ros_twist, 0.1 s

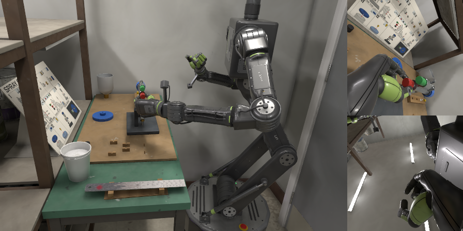R 289 -51 306, 64 30 70, -51 85 10, 5, tips 18 33 106, 18 62 108, 7 44 74, -10 40 66, -21 39 59. L 454 256 177, 28 -96 0, -93 -27 24, 6, tips 15 -33 124, 15 -63 125, 7 -45 62, -10 -43 56, -22 -42 50. Base. Camera 242 1243 534, 7 -91 -40, -99 -10 4

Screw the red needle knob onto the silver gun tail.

right_twist: {linear: {x: 0.000, y: 0.000, z: 0.000}, angular: {x: 0.00, y: 0.00, z: 0.00}}
right_gripper: {position: 0.005}
right_thumb: {thumb_x: 0.000, thumb_y: 0.000, thumb_z: 0.000}
right_index: {index_x: 0.000, index_y: 0.000, index_z: 0.000}
right_middle: {middle_x: 0.000, middle_y: 0.000, middle_z: 0.000}
right_ring: {ring_x: 0.000, ring_y: 0.000, ring_z: 0.000}
right_little: {little_x: 0.000, little_y: 0.000, little_z: 0.000}
left_twist: {linear: {x: 0.003, y: -0.007, z: -0.004}, angular: {x: 0.00, y: 0.00, z: 0.00}}
left_gripper: {position: 0.000}
left_thumb: {thumb_x: 0.000, thumb_y: 0.000, thumb_z: 0.000}
left_index: {index_x: 0.000, index_y: 0.000, index_z: 0.000}
left_middle: {middle_x: 0.000, middle_y: 0.000, middle_z: 0.000}
left_ring: {ring_x: 0.000, ring_y: 0.000, ring_z: 0.000}
left_little: {little_x: 0.000, little_y: 0.000, little_z: 0.000}
cmd_vel: {linear: {x: 0.000, y: 0.000}, angular: {z: 0.00}}
